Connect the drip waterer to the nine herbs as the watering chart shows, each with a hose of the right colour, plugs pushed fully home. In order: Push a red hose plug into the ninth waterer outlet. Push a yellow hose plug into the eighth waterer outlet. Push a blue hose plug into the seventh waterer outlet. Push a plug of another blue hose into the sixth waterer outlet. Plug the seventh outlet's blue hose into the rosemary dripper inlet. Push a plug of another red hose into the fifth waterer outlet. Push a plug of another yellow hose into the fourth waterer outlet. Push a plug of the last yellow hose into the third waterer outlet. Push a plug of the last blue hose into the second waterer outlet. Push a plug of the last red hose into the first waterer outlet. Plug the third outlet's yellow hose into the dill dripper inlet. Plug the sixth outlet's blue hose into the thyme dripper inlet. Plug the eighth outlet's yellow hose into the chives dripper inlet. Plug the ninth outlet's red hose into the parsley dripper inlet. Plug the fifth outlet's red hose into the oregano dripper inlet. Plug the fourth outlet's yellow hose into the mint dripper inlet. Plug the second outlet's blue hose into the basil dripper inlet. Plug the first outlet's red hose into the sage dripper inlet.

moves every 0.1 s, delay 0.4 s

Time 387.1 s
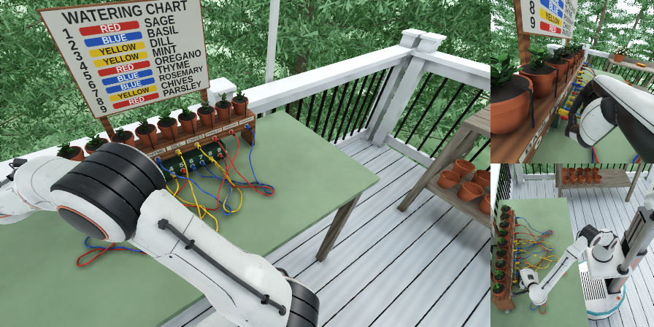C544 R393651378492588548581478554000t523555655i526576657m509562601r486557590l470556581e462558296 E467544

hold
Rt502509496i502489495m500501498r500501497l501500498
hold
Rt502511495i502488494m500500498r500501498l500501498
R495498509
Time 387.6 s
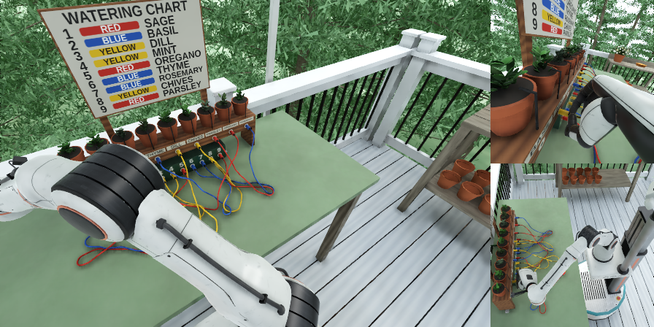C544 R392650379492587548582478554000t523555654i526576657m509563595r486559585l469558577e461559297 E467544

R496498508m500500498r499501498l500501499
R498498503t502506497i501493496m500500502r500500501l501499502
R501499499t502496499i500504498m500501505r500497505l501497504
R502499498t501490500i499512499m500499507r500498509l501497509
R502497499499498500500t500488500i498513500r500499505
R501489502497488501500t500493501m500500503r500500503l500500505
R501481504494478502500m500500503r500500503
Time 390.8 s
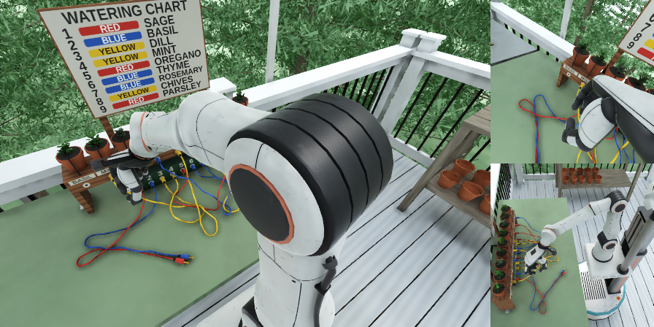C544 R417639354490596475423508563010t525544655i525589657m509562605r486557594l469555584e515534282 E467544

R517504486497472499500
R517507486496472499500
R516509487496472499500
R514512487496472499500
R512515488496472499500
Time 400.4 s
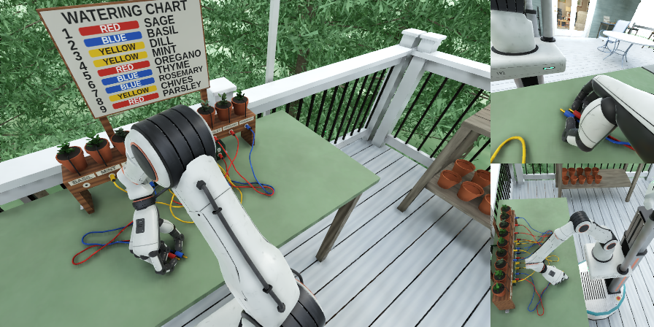C544 R450682329544590494488499401008t525545654i525588656m509562597r486557587l470557578e477556316 E467544

Rr499502499
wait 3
Rt500501499i500498499
Rt500499500i500499500r501500500l499500500
R501497499i500501500
R501492500
R501486500t500501500
R501481499m500499504r499499503l502499503
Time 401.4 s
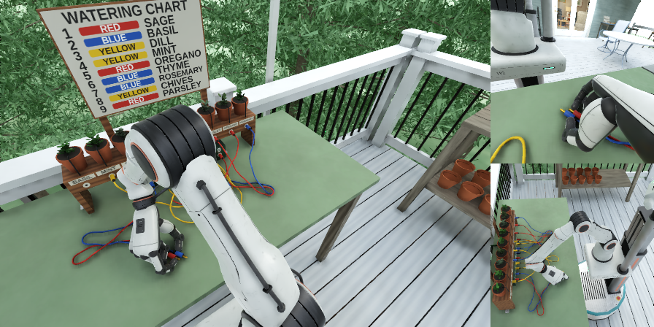C544 R450682329544590494488499401009t525545654i525588656m509563592r485560582l469558574e477556316 E467544

R495480502m500499508r500496505l502498504
R485484507m500500509r500496505l501499503
R483490508t499499500m500500508r500497505l501497504
R491496503i499500500r500500503l501498504
R499499500r500500503l501498504
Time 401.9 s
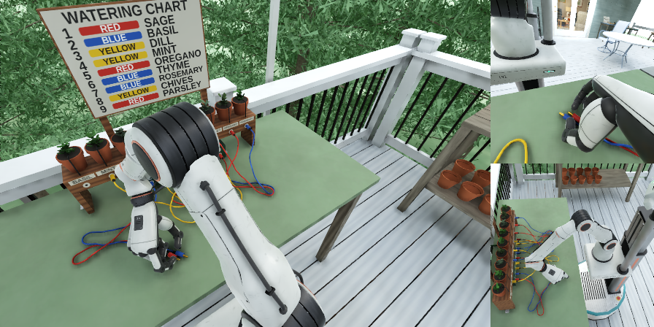C544 R450677329543590494488500401010t525545654i525589656m509563593r486559583l468558575e479553314 E467544

Rm500500501r500501502
Rm500500501r500501502l500500502
Rr500501502
R503500500500501500500l500501501
R510504500500505500500r499501502l500501501
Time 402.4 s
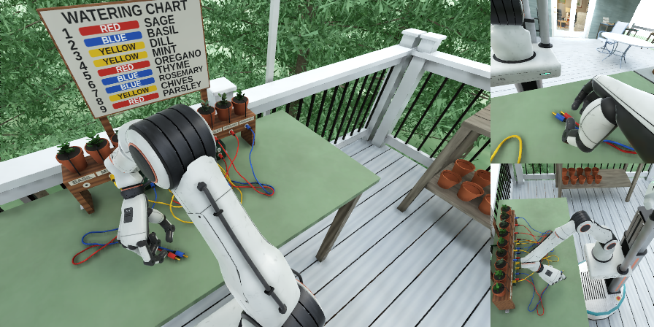C544 R444672331544590494488499401010t524544654i525589656m509562604r486556590l470554581e478555314 E467544

R519508499500509500500l500501501
R523509499500510501500
R522509500500510501500
R513509500500506500500
R505509500
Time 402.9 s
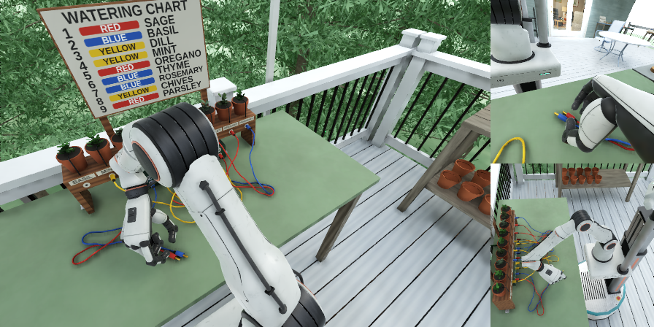C544 R447674331544590492482500402010t524544654i525589656m509562605r486557593l470555584e479554315 E467544

R500506499
R500503500
R501501502501499501500
R503501504501497501500
R503501508500494500500
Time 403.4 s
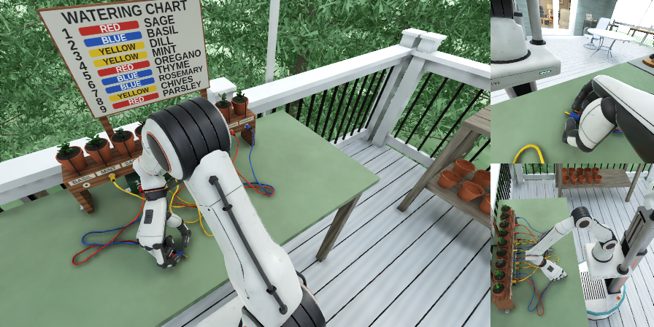C544 R454679331543589487471499404010t524544654i525589656m509562605r486557594l470555585e483553317 E467544

R502501511500493500500
R502502513500492500500
R501501513500492499500
R499502514500492499500
R498502513501493500500
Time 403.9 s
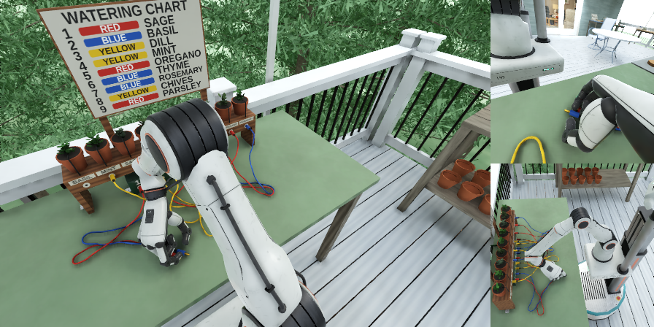C544 R454680334543590490477500403010t524544654i525589656m509562605r486557594l470555585e482554318 E467544

R497503509501495500500
R495503506501497500500
R497502503500498500500
hold
hold
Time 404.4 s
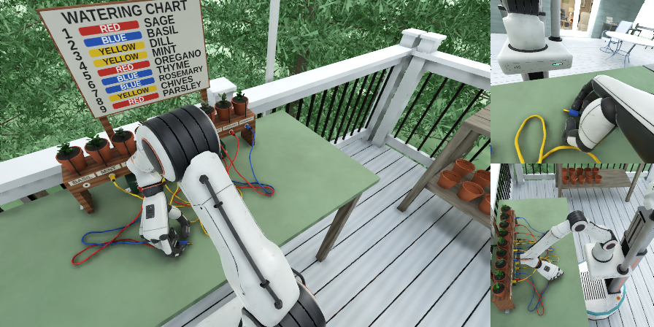C544 R454682341544590495490499400010t524544654i525590657m509562605r486557594l470555585e478559321 E467544

Rt500500501
hold
hold
Rt500503500i500497500
R502501499t500504500i501495500
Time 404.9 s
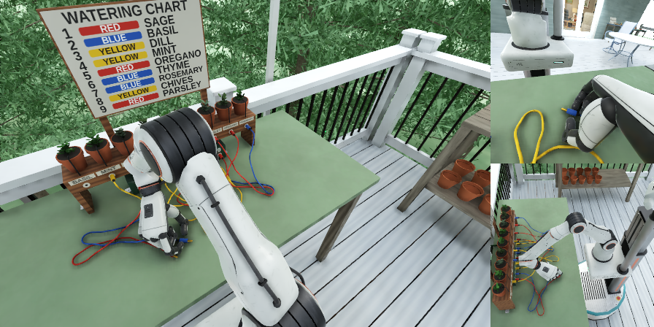C544 R452682343544590497494499400010t524544654i525589656m509562605r486557594l470555585e476560322 E467544

Rt500504500
Ri501495500
Rt499502500i500495500
Rt499502500i500495500
Rt499503500i500495500
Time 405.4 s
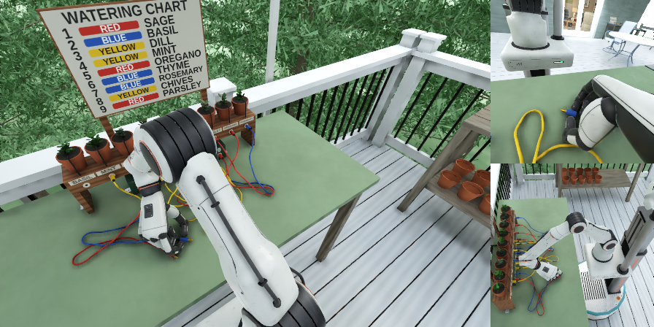C544 R452683343544590497494500400006t525547654i525587656m509562605r486557594l470555585e476560322 E467544

Rt499500500i500499500
Rt500503499i501497498m500500498r500500497l501500498
Rt500504499i501496498m500500495r500500496l501501496
Rr500500496
R501500499m500500495r500500496l501501496
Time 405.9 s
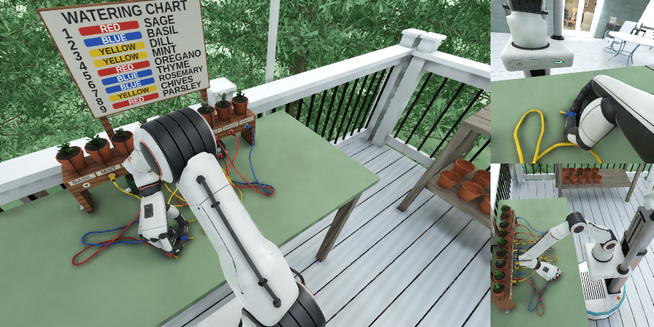C544 R452683343544590497493500400000t525549654i526580657m509562605r486557594l470555585e476560322 E467544

Rm500500496r500500496l501501497
Rm500500496r500501496l500501497
Rm500500496r500501496l500501497
R501499499t500506498i501494498m500501497l500501497
R501495499t501513495i502488494r500502498l500500499
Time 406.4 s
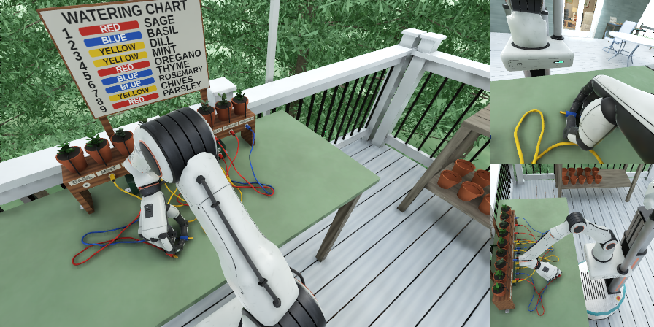C544 R452683343544590497493500400000t525550654i526580656m509562598r486557588l470557579e476560322 E467544

R501491499t502520490i503481489m500501499r500502498l500500499
R501487499t502515493i503485492m500501497r500501497l500501498
R501486499500502500500t501510495i501490494m500501496r500501496l500501497
R501482500501512501500i499491495l500501498
R499479500503522502500r499502498
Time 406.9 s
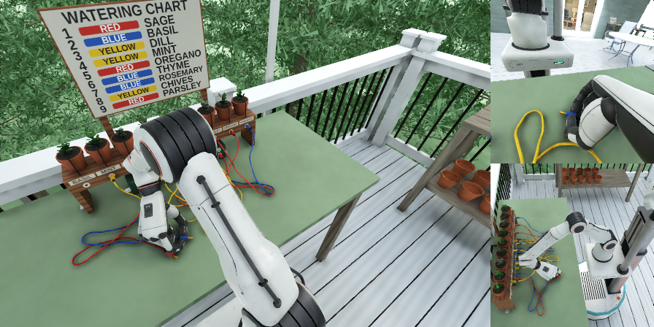C544 R452681343544590497494500400000t525551654i527579657m509563593r486559583l469558575e477560321 E467544

R494480499504526503500t501511494i500489494
R489483497503527503500t501514493i501487493
R485486495503527503500t502516492i503485491
R484488494504527503500t502518491i503483490
R483489494505527503500t502520489i504481488
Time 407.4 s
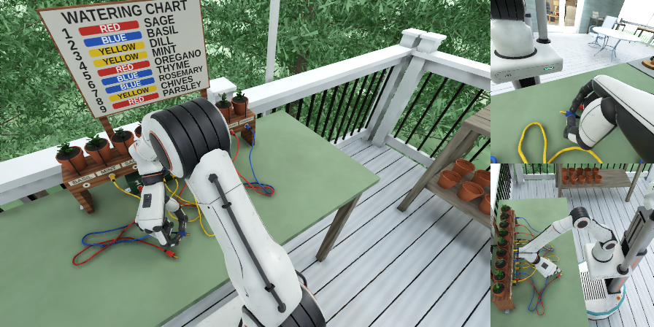C544 R451672343541591490472503404000t525551655i527578656m509564589r486561579l469559572e483555319 E467544

R483489494504527502500t503523488i502479487
R482490493504527502500
R482490493504527502500t504522488i503479486
R483490493504527502500
R482490493504527501500
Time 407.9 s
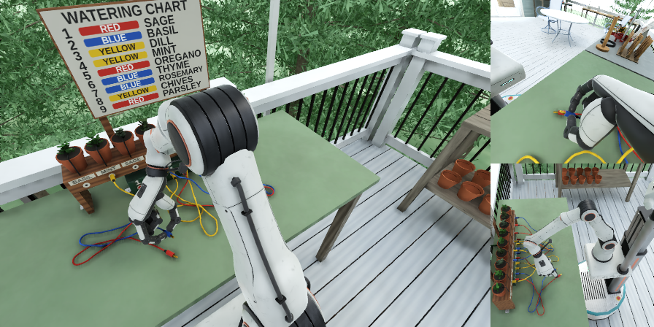C544 R441666339530593479428507431000t524551654i529578657m509564589r485561579l468559572e493546313 E467544

R482490493503526501500
R483490493503527501500
R483490492503527501500
R482490492503527502500
R483489494503527502500
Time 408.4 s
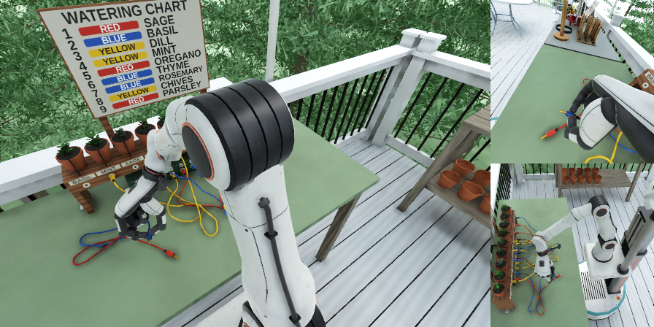C544 R430661335518594472404511476000t523552654i527578657m509564589r485561579l468559572e501539301 E467544

R484487496502527501500
R485486497502525501500
R486486499502524501500
R489487500502521502500
R492487502502518502500
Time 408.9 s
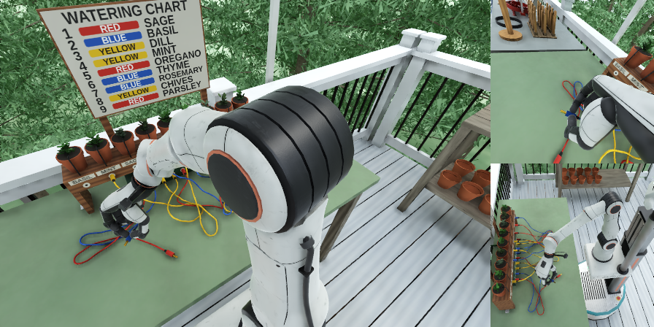C544 R419656332503595470404511527000t523552654i527578657m509564589r485561579l468559572e510535287 E467544

R494488502501516501500
R493488503501516501500
R494489504501515501500
R495490504501514502500
R495490504502514502500
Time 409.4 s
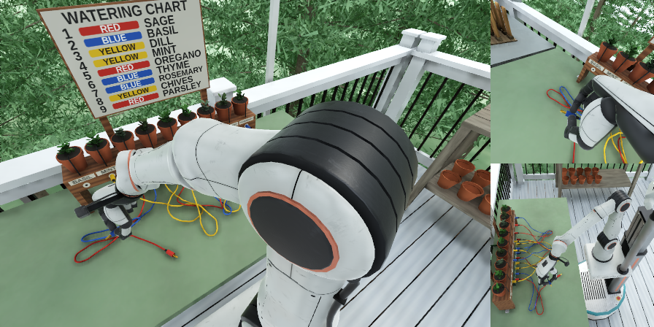C544 R412649332489596474423509563000t523552654i527578657m509564589r485561579l468559572e518533278 E467544

R494491504502514501500
R493492506501515501500
R493494506501515501500
R493494506501515502500
R491494507502517502500
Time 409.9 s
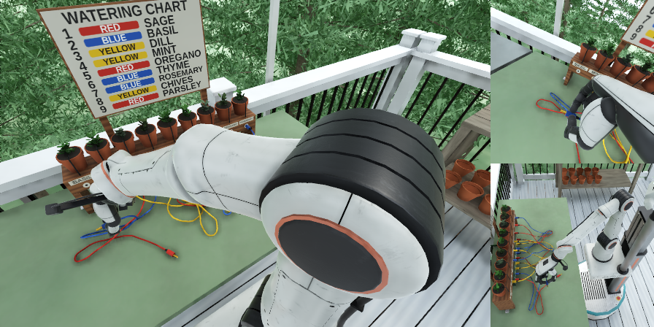C544 R408644334480596480444506583000t523552654i527578657m509564589r485561579l468559572e522533275 E467544

R489494509503520502500
R487496510503522502500
R485498512503524503500
R484500512504526503500
R483501512505527502500
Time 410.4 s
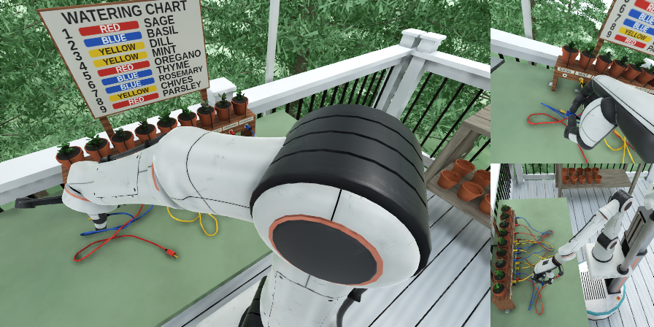C544 R403640339472595490472502596000t523552654i527578657m509564589r485561579l468559572e520533276 E467544

R482502512506527502500
R483504512506527502500
R483506512506527501500
R484509512506526500500
R484511512507526500500
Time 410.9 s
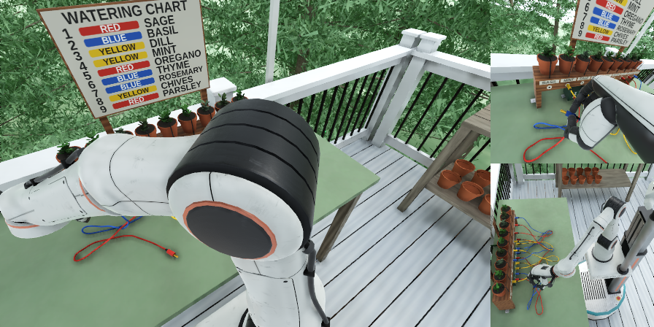C544 R394639346467594512519494598000t524552654i527578657m509564589r485561579l468559572e505535280 E467544

R485513512507527500500
R485516514506525499500
R485521518505521499500t502522488i504478485
R489520517503514499500
R495512509501506499500
